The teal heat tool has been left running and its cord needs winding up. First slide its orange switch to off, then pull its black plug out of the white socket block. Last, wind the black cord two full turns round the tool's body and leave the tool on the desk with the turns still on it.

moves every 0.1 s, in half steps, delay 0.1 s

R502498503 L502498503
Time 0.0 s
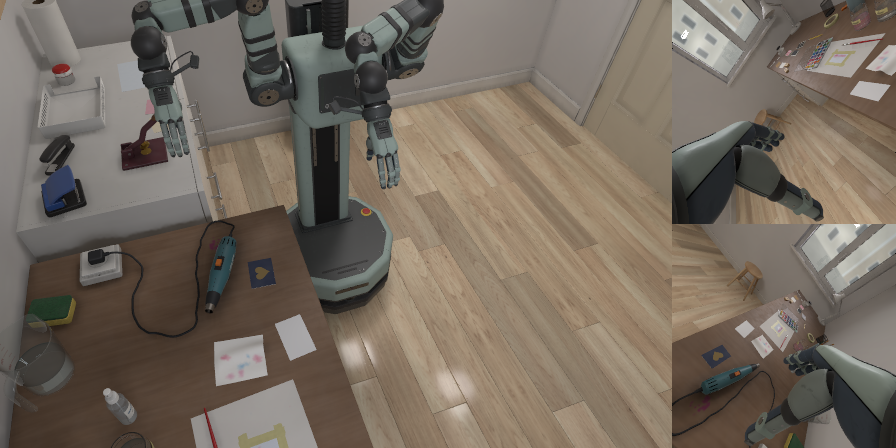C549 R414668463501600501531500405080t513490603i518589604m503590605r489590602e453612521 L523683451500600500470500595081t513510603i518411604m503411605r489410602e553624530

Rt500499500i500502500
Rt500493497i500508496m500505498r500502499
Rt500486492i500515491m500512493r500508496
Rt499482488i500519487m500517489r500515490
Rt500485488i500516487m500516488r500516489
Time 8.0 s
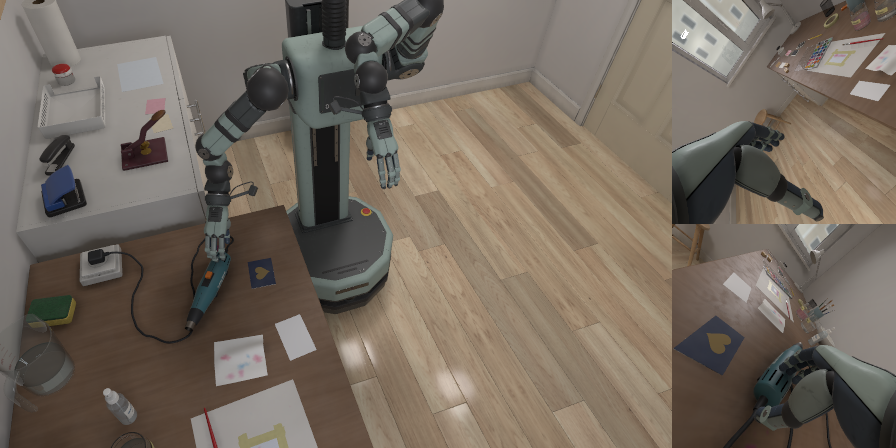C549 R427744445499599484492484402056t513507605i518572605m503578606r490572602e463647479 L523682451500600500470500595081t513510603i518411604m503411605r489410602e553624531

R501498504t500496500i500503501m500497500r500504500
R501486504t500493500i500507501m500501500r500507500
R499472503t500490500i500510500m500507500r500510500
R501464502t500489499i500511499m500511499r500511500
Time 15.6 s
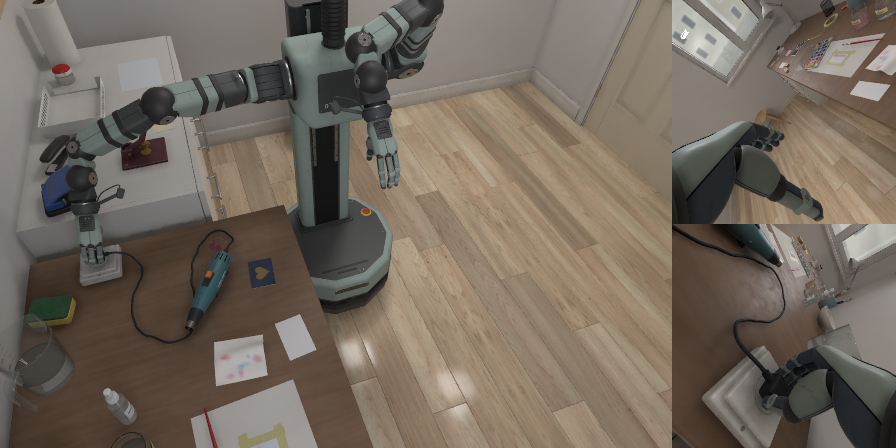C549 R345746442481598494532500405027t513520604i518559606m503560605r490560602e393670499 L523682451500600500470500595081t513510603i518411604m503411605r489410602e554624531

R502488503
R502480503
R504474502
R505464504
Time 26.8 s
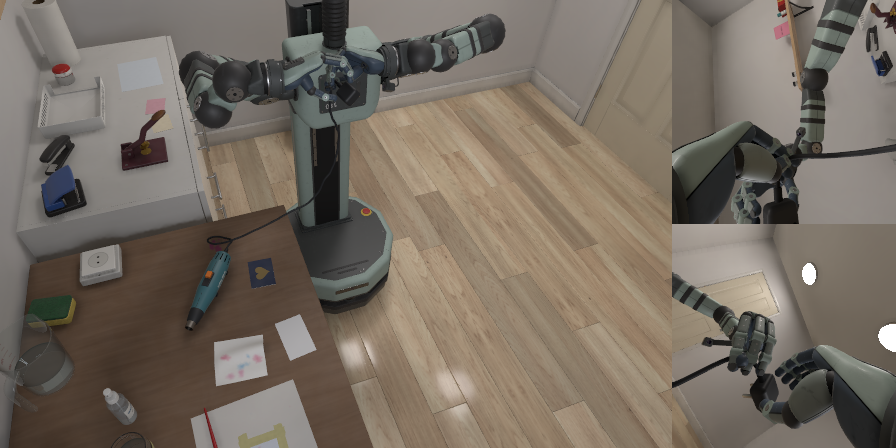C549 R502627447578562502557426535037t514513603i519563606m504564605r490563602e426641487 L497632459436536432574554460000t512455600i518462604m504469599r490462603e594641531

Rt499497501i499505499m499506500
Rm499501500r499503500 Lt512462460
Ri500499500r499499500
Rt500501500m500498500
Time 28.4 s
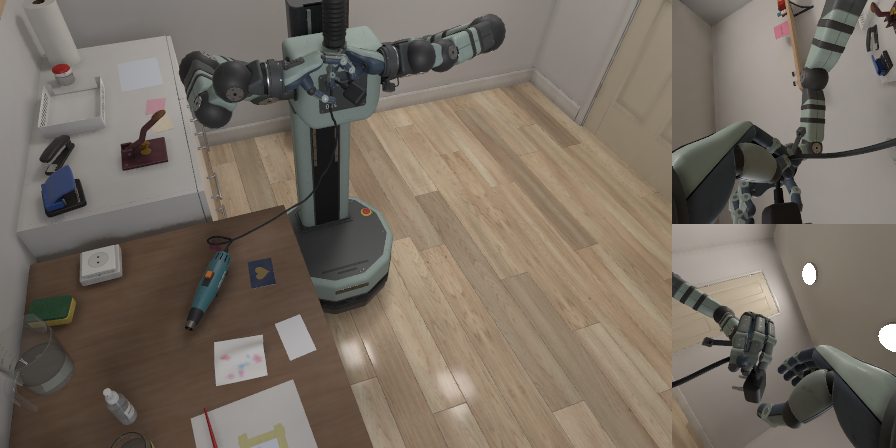C549 R502627447578562502557426535044t513511604i518568605m503568605r489569602e426641487 L497632459436536432574554460000t512455600i518462604m504469599r490462603e594641531

hold
R490486499
R481478493
R484482494
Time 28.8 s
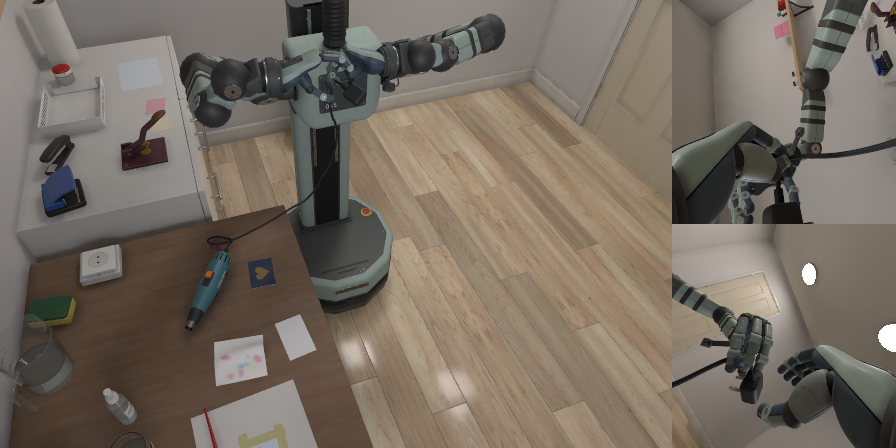C549 R500624446578562502557426535044t513511604i518568605m503568605r489569602e427643485 L497632459436536432574554460000t512455600i518462604m504469599r490462603e594641531

Re515512486
R498496504503500501500t500498500i500502500m500502500r500501500
R480484494507502503500t500495500i500505500m500505500r500505500 L503498505
R456474484514506503500t500492500i500509500m500509500r500508500 L505500504
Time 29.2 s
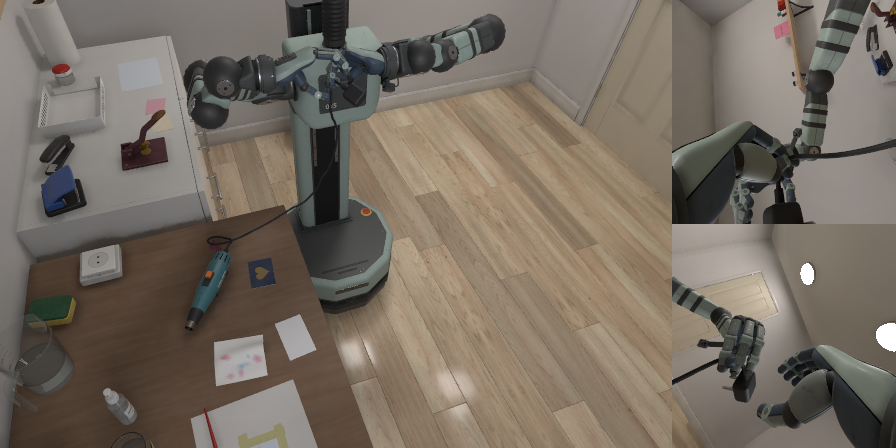C549 R499623445578562503558426534046t513510604i518568605m503569605r489569602e428644484 L497632459436536432574554460000t512455600i518462604m504469599r490462603e594641531

R442490481530514506500t500489500i500511500m500511500r500511500 L507502503
R442514488547520510500t500489500i500510500m500510500r500510500 L509504503
R442530492558524512500m500507500 L512504507
R445538496562526514500i500503500 L513504506
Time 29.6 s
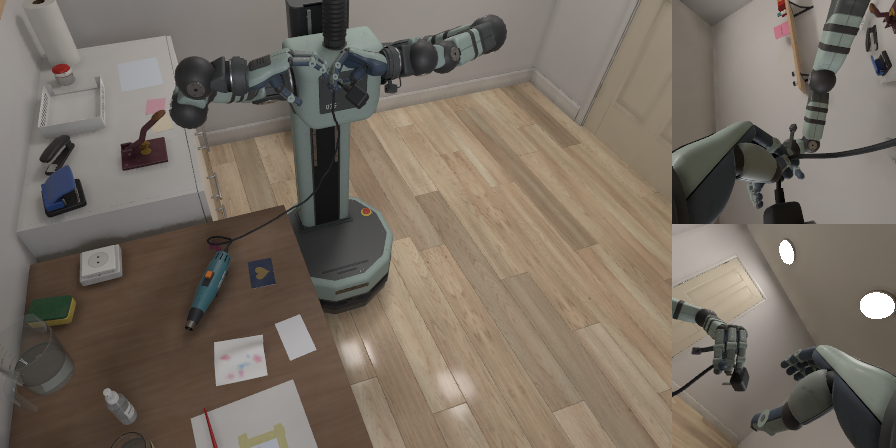C549 R487623441575565511564424508069t513498604i518581605m503580605r489581602e423647484 L498633459436536432574554460000t512455600i518462604m504469599r490462603e595641531

R446542495565528515500 L517504503
R445542493565528515500 L517504503
R445544493563528516500e464490536 L515506505
R443544494563528516500e470492531 L514506503
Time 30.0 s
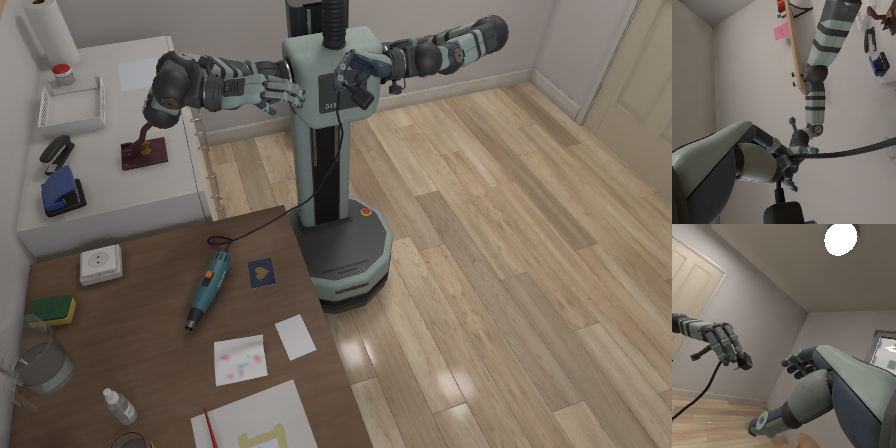C549 R475632440572563528568439461074t513496604i518582605m503583605r489583602e411644494 L501634460436536432574554460000t512455600i518462604m504469599r490462603e596642532

R445542493562526514500e473498527 L516506502
R443544494564528513500e473500527 L517506503
R445546496562530514500e476496530 L517506503
R445546496559532517500 L519506504500498500500
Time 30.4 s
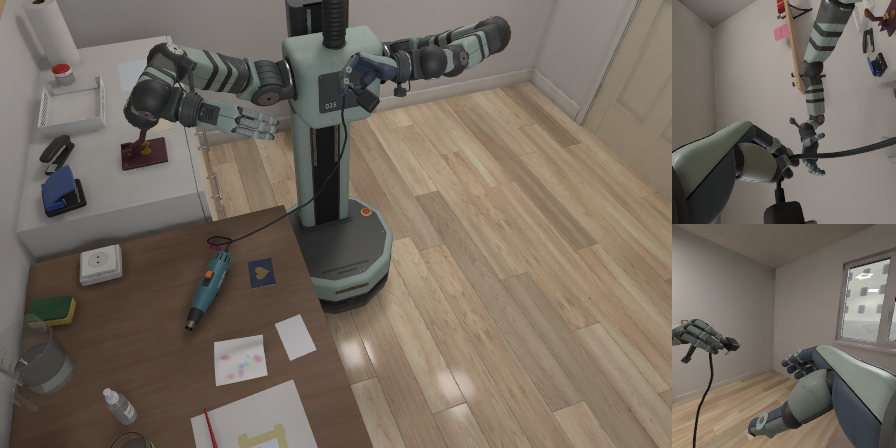C549 R463641438573554541562472426074t513496604i518582605m503583605r489583602e404643501 L504636459436536432574554460000t512455600i518462604m504469599r490462603e598643533

R445550496554538517500 L525508505500494500500
R447554496549542516500e505462540 L528512506500492500500
R451552498539546515500e529446529 L530514506500490500500
R454552499533546517500e553436518 L534514504500488500500
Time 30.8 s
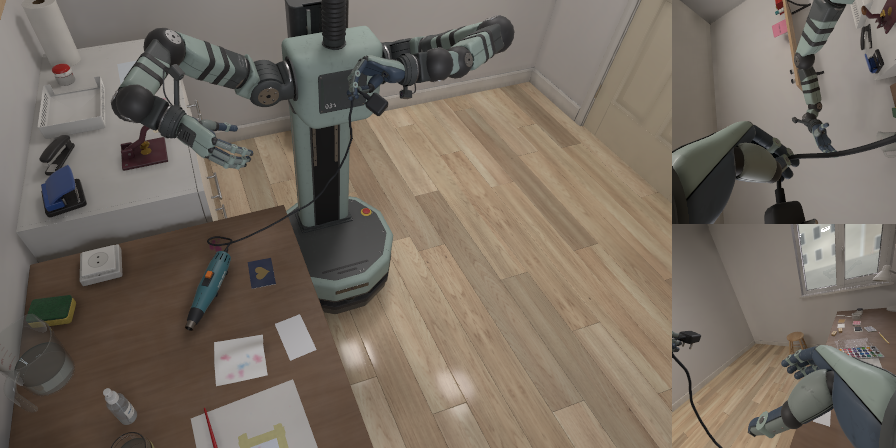C549 R451652436580546539539510408074t513496604i518582605m503583605r489583602e402638510 L509638460439536429575555463000t512455600i518462604m504469599r490462603e601645536

R454552499531548518500e564436513 L537516505500486500500
R448556498534552519500e566442514 L539516505500486500500
R444560498536558522500e566450514 L539518505499486498500i495530477
R444562498536560522500 L539518505499484498500
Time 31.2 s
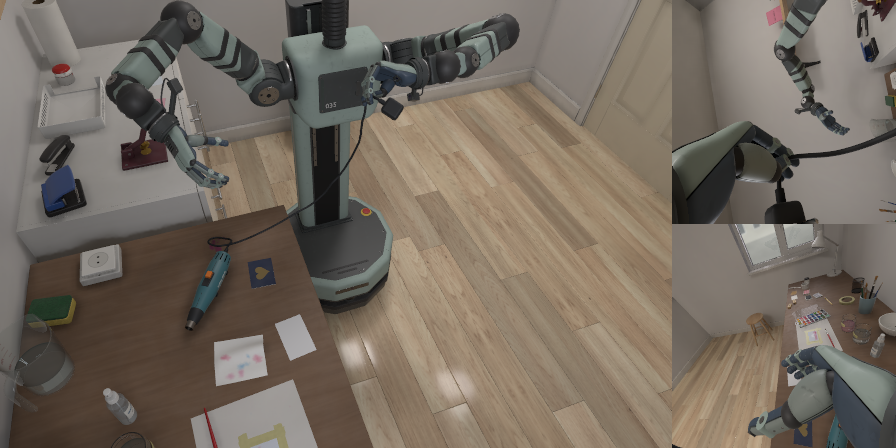C549 R439666435584551517495539408074t513496604i518582605m503583605r489583602e417623515 L517642460448536423579554472000t512455600i518462604m504469599r490462603e607646543

R446562497536558522500 L540518507500484500500
R446562497538558521500 L542518506500484500500
R447562496536558522500 L541520504500484500500
R451562498534558523500 L538518504500486500500
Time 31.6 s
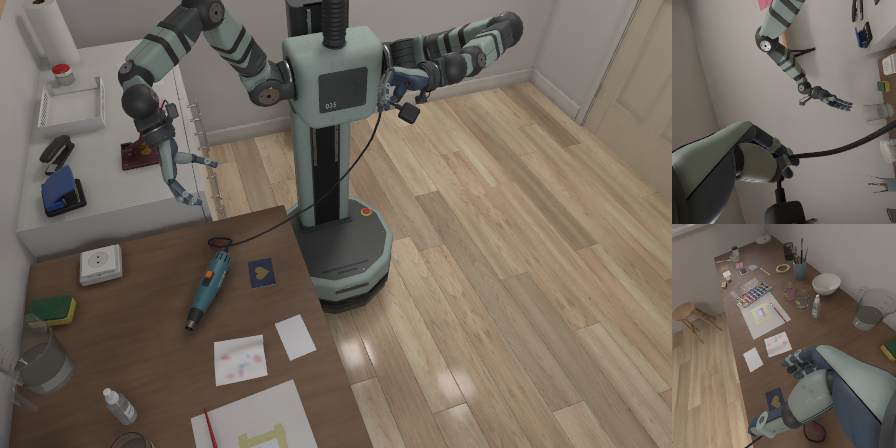C549 R429677433580560500458555428074t513496604i518582605m503583605r489583602e427618515 L525646460456535418582554480000t512455600i518462604m504469599r490462603e611647547

R461570499525558524500 L537518505502488499500
R477580501513558527500 L534514504502490499500
R494590506502558532500 L528512503500494500500
R507598510492556539500e638522460 L524510504
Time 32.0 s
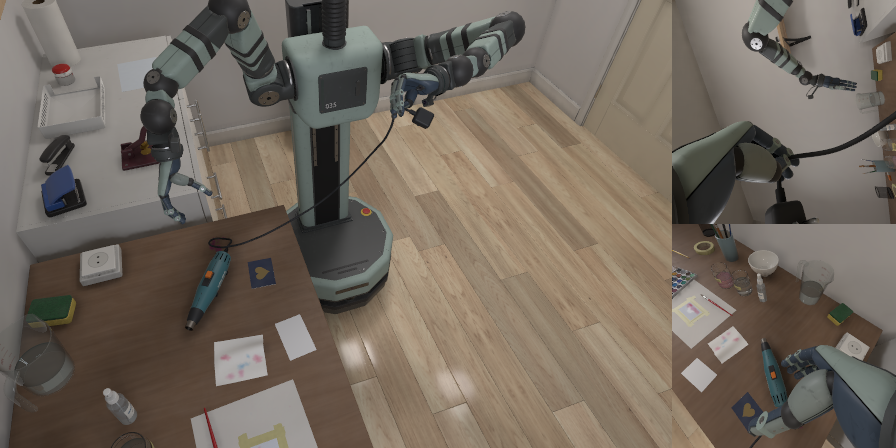C549 R421694432563575479424553462074t513496604i518582605m503583605r489583602e443617509 L532650460463536414583554487000t512455600i518462604m504469599r490462603e614649553

R513606513485554543500 L524510504
R516612513484554544500 L521510503
R518610512482554543500e620580453 L521510503
R517610511482554543500e596592449 L518508502
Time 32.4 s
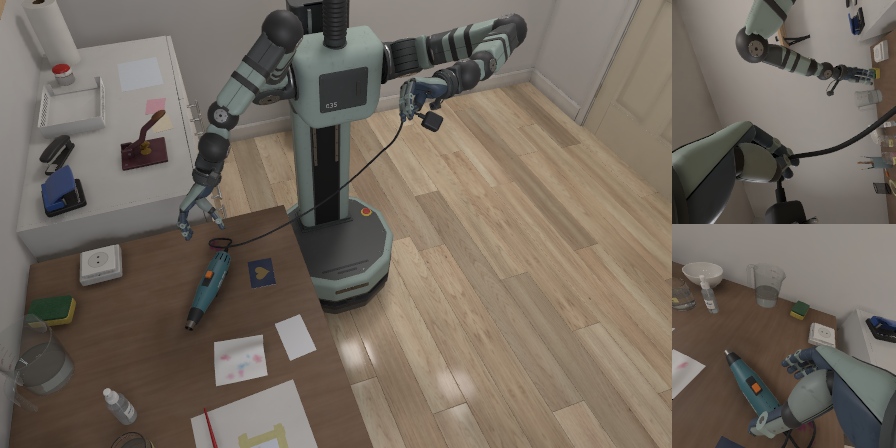C549 R422717434524585453403524494074t513496604i518582605m503583605r489583602e471625501 L537652460463536414583555487000t512455600i518462604m504469599r490462603e616652555

R513592508484546537500e565588453 L514506503e508514505
R510566505487534528500e537572462 L509504503
R505538504491520515500e515544476
hold
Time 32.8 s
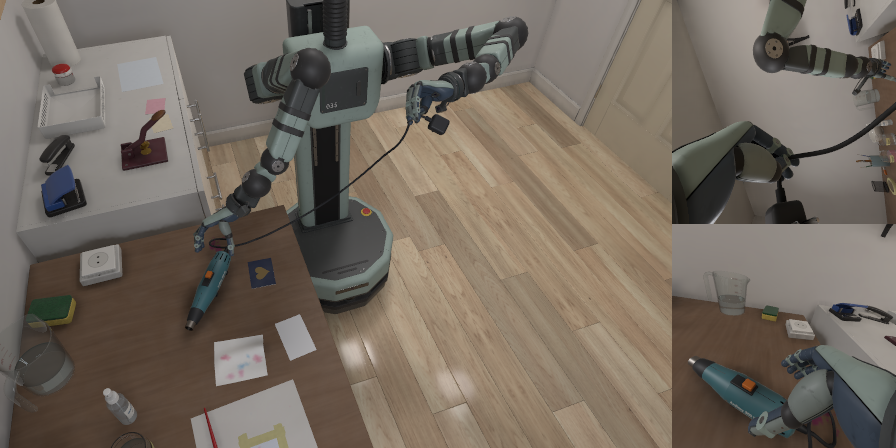C549 R424734435489581443402501521074t513496604i518582605m503583605r489583602e486642492 L541654460463536414583555487000t512455600i518462604m504469599r490462603e618654556

L498498504
R497498502500502500500
hold
hold
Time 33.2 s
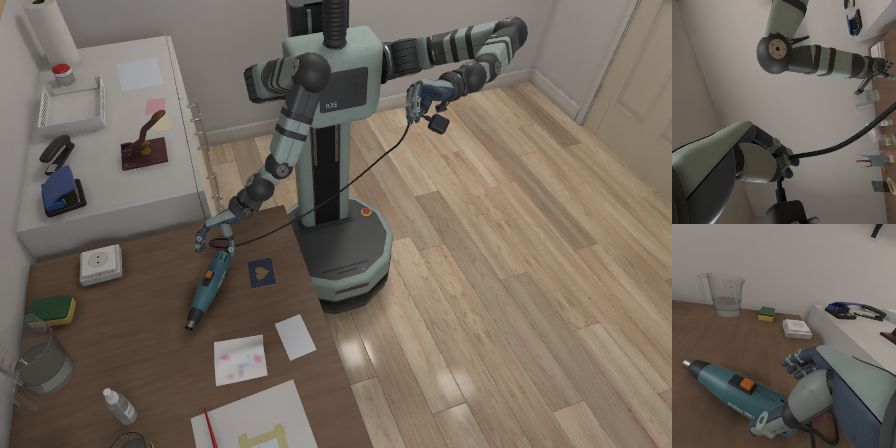C549 R424735435486581443403500523074t513496604i518582605m503583605r489583602e487644490 L541654460463536414583554487000t512455600i518462604m504469599r490462603e618654556

hold
R497498499
R496498498 L494498502
R493498497
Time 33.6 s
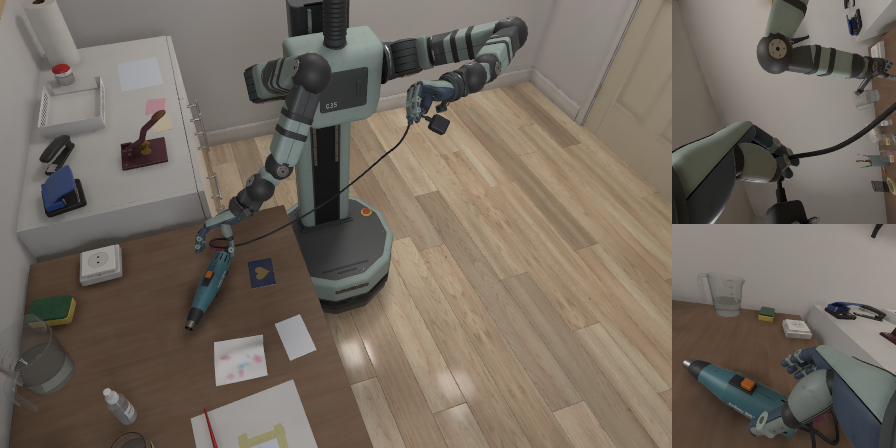C549 R424735435486581443403500523074t513496604i518582605m503583605r489583602e487644490 L541654460463536414583555487000t512455600i518462604m504469599r490462603e618654556

hold
hold
hold
hold
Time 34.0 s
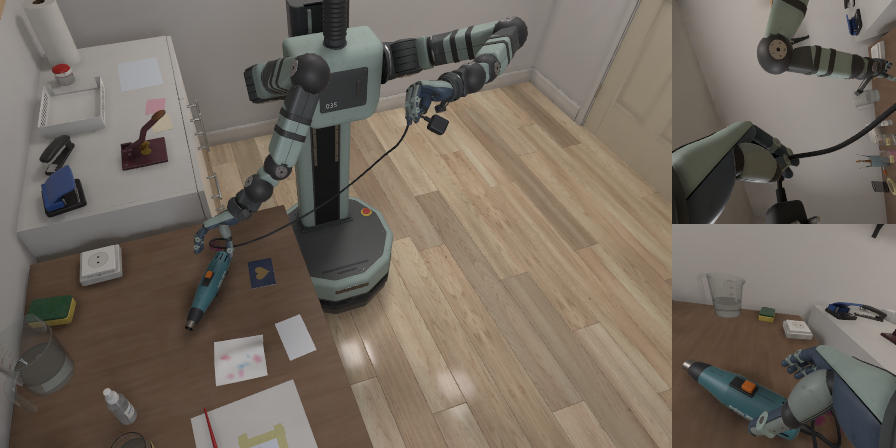C549 R423735434486581443403500523074t513496604i518582605m503583605r489583602e486644490 L540654460463536414583555487000t512455600i518462604m504469599r490462603e618654556

R498510501
R496526498e485516481
R494544494500498500500e475526469
R492554491
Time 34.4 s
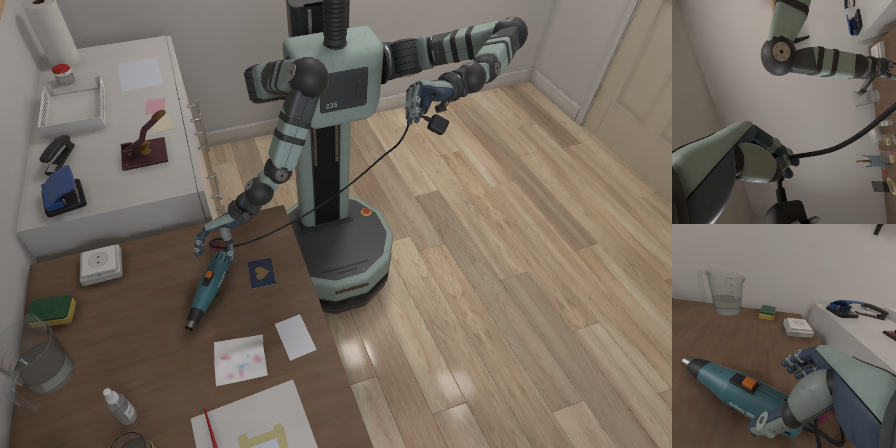C549 R423740434486581443403500523074t513496604i518582605m503583605r489583602e483647487 L540654460463536414583555487000t512455600i518462604m504469599r490462603e618654556

R493554490
R497550492
R498540494
R498530497
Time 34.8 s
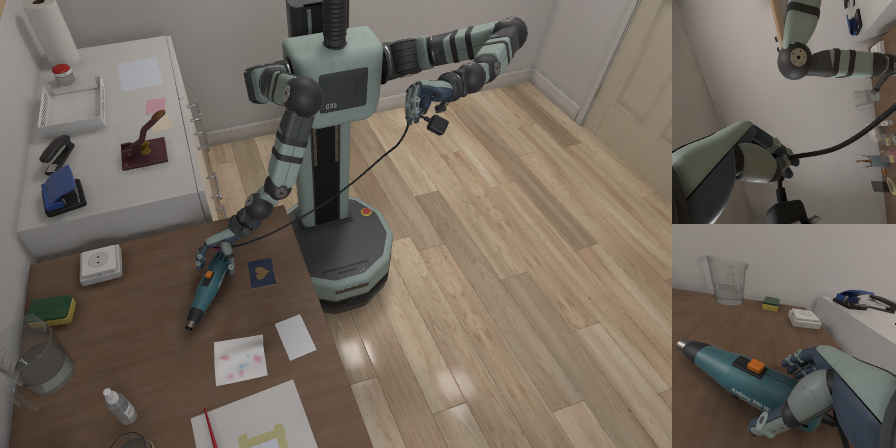C549 R422749432487581443403500522074t513496604i518582605m503583605r489583602e482654482 L540654460463536414583554487000t512454600i518462604m504469599r490462603e618654556

R497514499
R498504501
hold
hold
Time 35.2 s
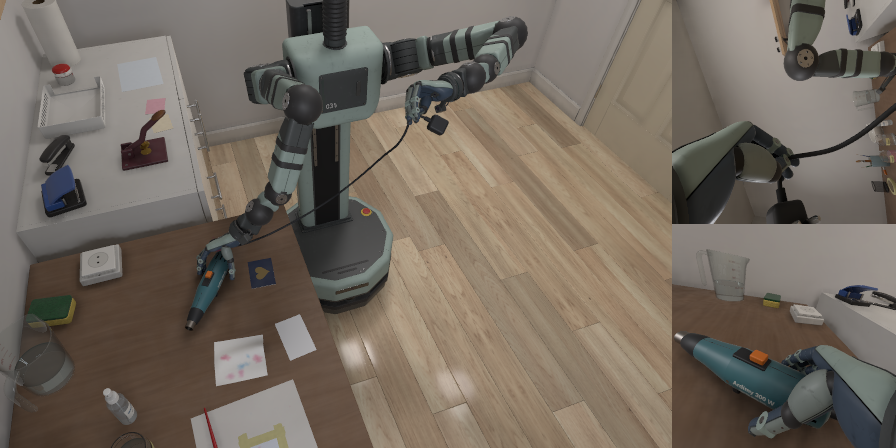C549 R422752431487581442403500522074t513496604i518582605m503583605r489583602e482657480 L540654460463536414583554487000t512454600i518462604m504469599r490462603e618654556

hold
hold
R500498500
R501498502
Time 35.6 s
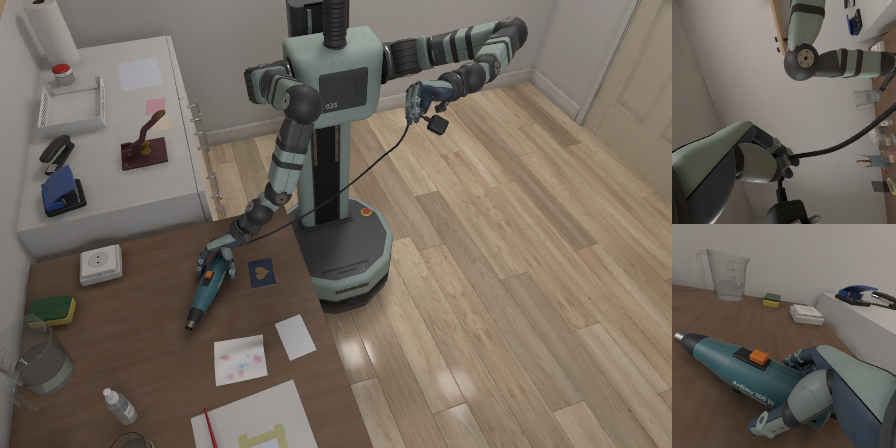C549 R422752431487581442403500522074t513496604i518582605m503583605r489583602e482657480 L540654460463536414583555487000t512454600i518462604m504469599r490462603e618654556

hold
hold
hold
Rt500504500i500497500m500497500r500496500
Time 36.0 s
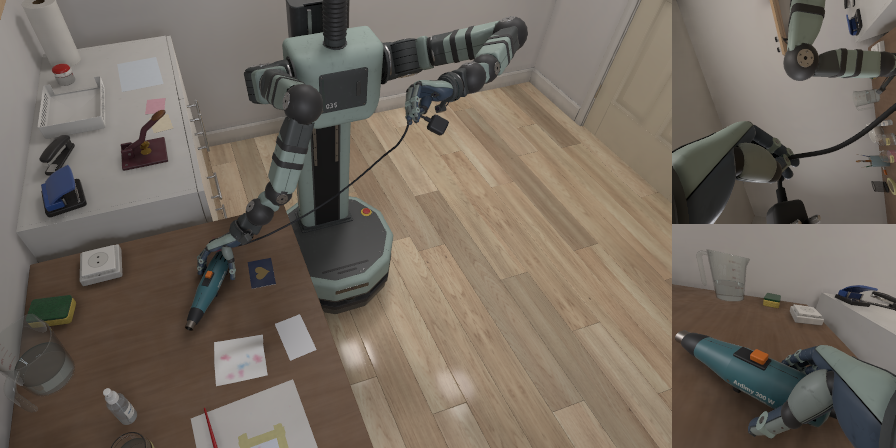C549 R422752431487581442403500522074t513496604i518582605m503583605r489583602e482657480 L540654460463536414583555487000t512454600i518462604m504469599r490462603e618654556

Rt500506500i500495500m500495500r500494500
Rr500494500
Rt500505500i500495500m500495500r500494500
Rt500505500i500495500m500495500r500494500
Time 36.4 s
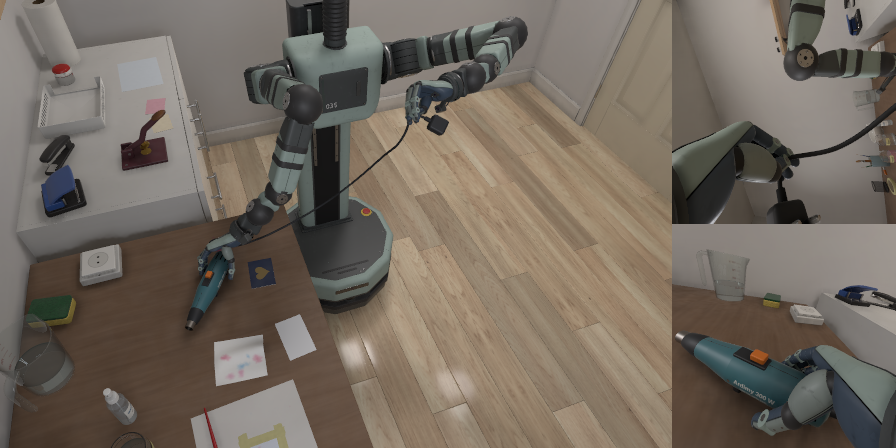C549 R422752431487581442403500522064t513501604i518578605m503578605r489577602e482657480 L540654460463536414583555487000t512454600i518462604m504469599r490462603e618654556

Rt500505500i500495500m500495500r500494500
Rt500505500i500495500m500495500r500495500
Rt500505500i500495500m500495500r500495500
Rt500505500i500495500m500495500r500495500
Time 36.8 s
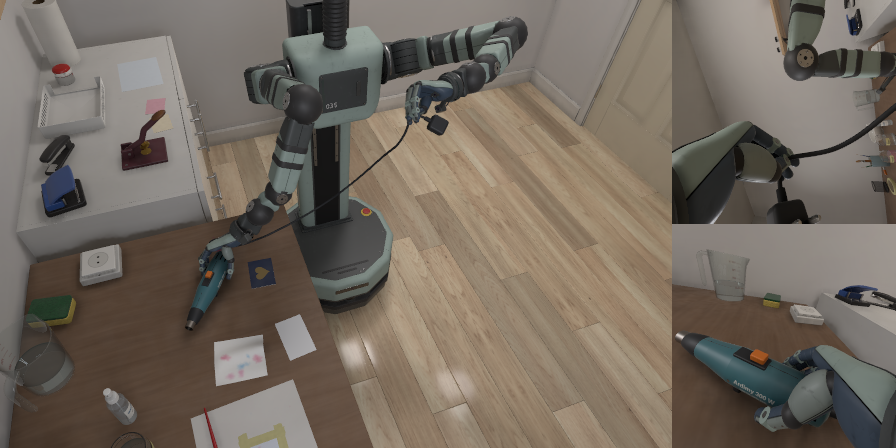C549 R422752431487581442403500522052t513507604i518572605m503572605r489570602e482657480 L540654460463536414583555487000t512454600i518462604m504469599r490462603e618654556

Rt500505500i500495500m500495500r500495500
Rt500505500i500495500m500495500r500495500
Rt500499500i499500500m500495500r500495500
Rt500499500i500501500m500495500r500495500
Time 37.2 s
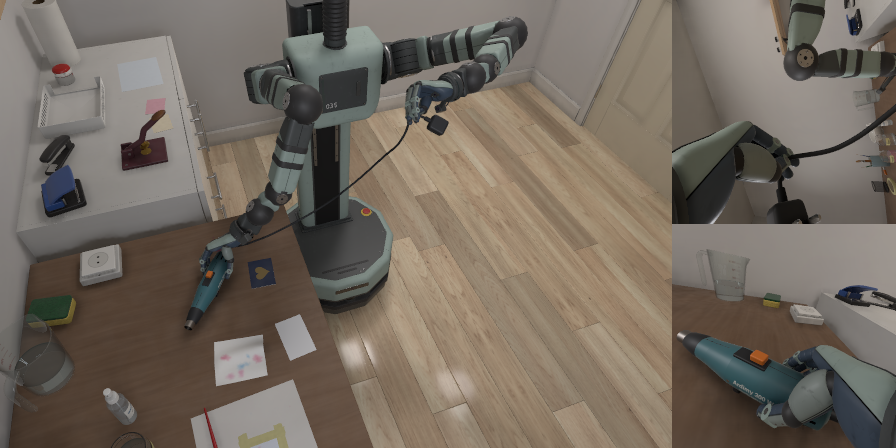C549 R422752431487581442403500522044t513510605i518568605m503566605r489564602e482657480 L540654460463536414583555487000t512454600i518462604m504469599r490462603e618654556

Rm500495500r500495500
Rt500502500i500499500m500499500r500501500
Rt502527495i500486498m500494498r500498500
Rt505549481i499472493m500488496r501494499
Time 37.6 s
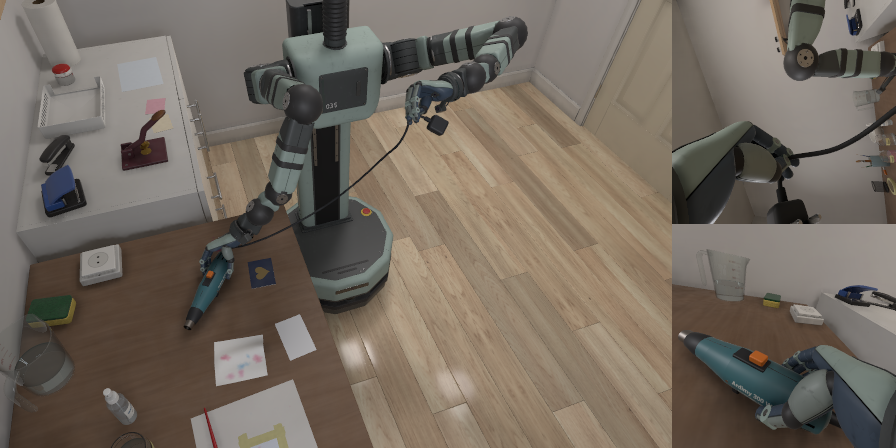C549 R422752431487581442403500522044t513508604i518568605m503563606r489562602e482657480 L540654460463536414583555487000t512454600i518462604m504469599r490462603e618654556

Rt508558465i499465486m501481492r501490498
R498498501t507556466
Rt508556464i499462484m501478491r501489497
Rm500479492
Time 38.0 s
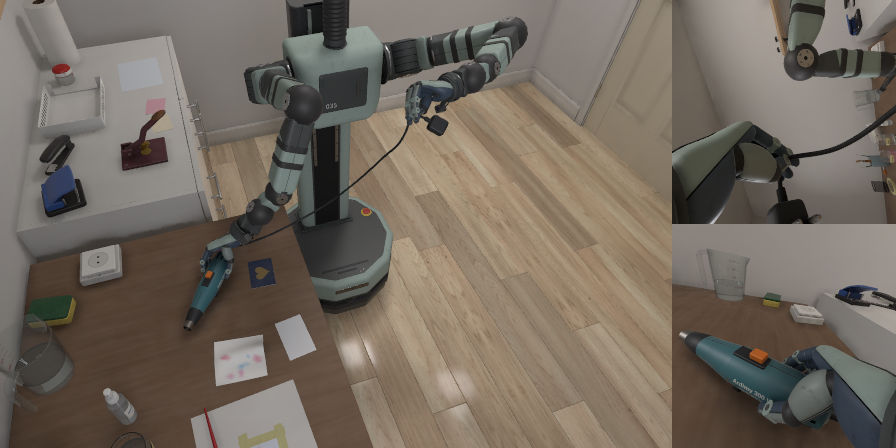C549 R422753431487581443403500522038t513513604i520566605m504562605r490562602e482657480 L540654460463536414583554487000t512454600i518462604m504469599r490462603e618654556

hold
Rr500490498
hold
hold
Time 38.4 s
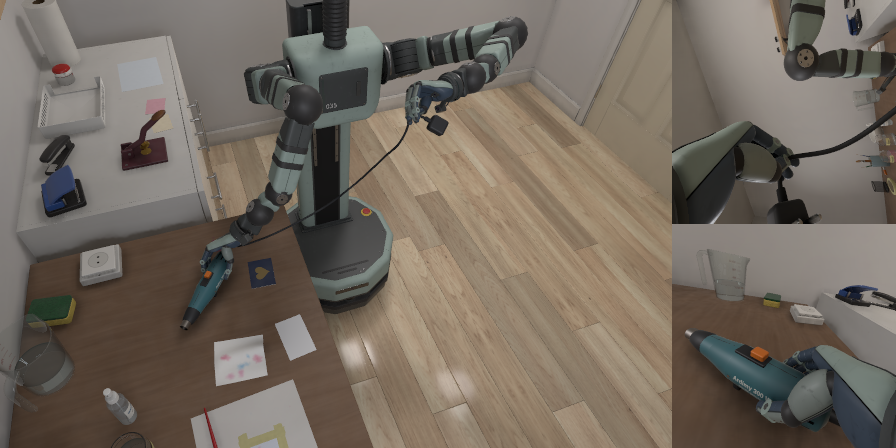C549 R422752431487581443403500522037t516513604i518566605m503561605r490560602e482657480 L540654460463536414583554487000t512454600i518462604m504469599r490462603e618654556

R499482503 L508494505
R499464503t505557463i499463485m501481493 L518490510
R498436501 L535482518
R499412503 L550476522
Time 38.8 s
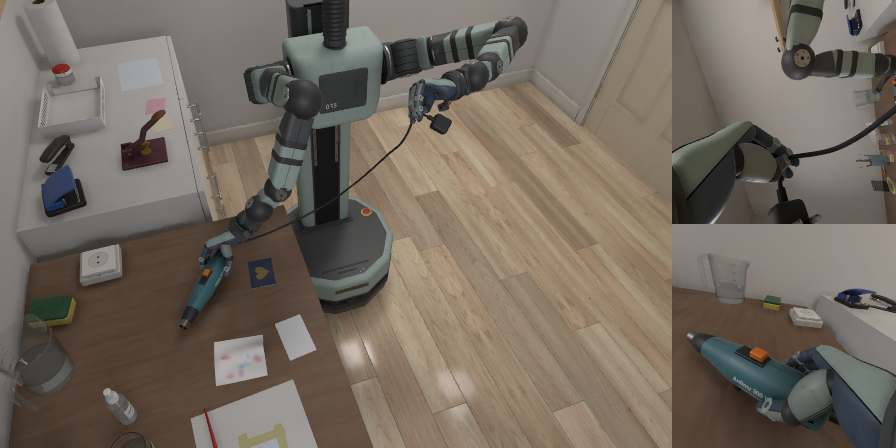C549 R422748431487581443403500522037t516513605i517566605m502561605r490560602e482655482 L543653461463536414583554487000t512454600i518462604m504469599r490462603e618654557

R499402506 L556472523
R499406503 L555474522
R498426501e483446533 L541480516
R498450501t504556463i501462484m502480492e483464521 L527486511
